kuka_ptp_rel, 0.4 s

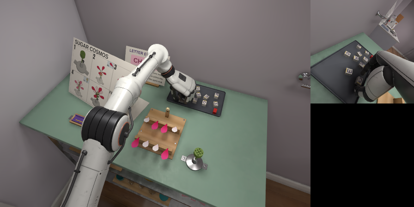R joints -3 54 51 -65 90 69, 818 -92 909, 0 0 -100, 13 -99 0, 25, tips 21 34 177, 22 98 178, 9 62 106, -14 57 94, -31 56 85. Torso joints 470. Base. Camera 194 -188 1634, 58 23 -78, 37 -93 0

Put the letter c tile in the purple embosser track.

PTP_REL {A1 0.04, A2 0.17, A3 -0.25, A4 -0.01, A5 0.06, A6 -0.11}
GRIP(8.1)
SET_thumb({thumb_x 0.2, thumb_y 14.0, thumb_z 0.0})
SET_index({index_x 0.4, index_y -10.5, index_z 1.0})
